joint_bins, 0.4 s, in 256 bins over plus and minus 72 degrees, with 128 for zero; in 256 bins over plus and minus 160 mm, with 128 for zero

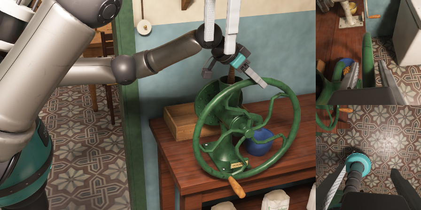R joints 143 6 -136 40 -31 111 -157, 441 -108 584, 0 0 -100, 0 -100 0, 80. L joints 76 14 -45 64 30 -78 30, 685 114 378, 74 1 -68, 0 -100 -2, 34. Torso joints 330. Camera 195 -621 743, 21 86 -46, 97 -25 -3

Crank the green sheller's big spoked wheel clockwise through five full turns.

128 128 128 128 128 128 128 255 111 146 125 179 122 113 149 146 128
